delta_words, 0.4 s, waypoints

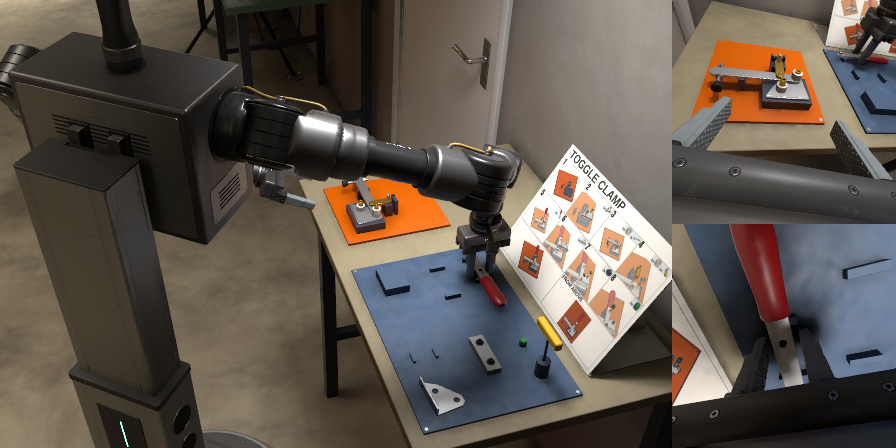R 303 1200 1350, 0 100 0, -96 0 -27, 34. L -88 1121 1560, 91 41 6, 6 0 -100, 110. Camera 2086, -1 62 79, 100 2 0

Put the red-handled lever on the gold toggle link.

R up 1 close 24 L right 0
